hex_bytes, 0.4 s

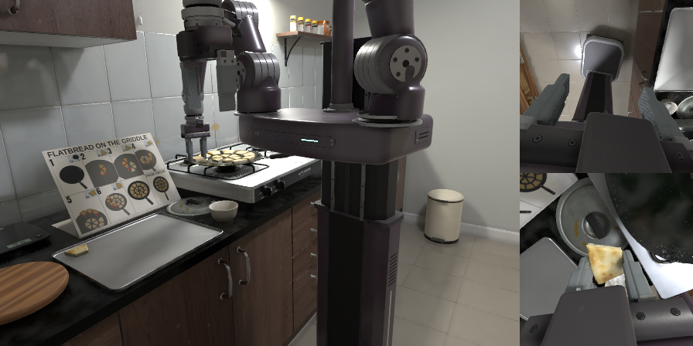R -242 273 1270, -1 100 -2, 85 2 53, 42. L -91 39 631, 0 100 0, -68 0 74, 94. Base. Camera 464, -1 26 97, 100 4 0

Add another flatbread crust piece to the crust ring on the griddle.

A07AA07E58F97C248897F7FB8007FE800800800000800800800
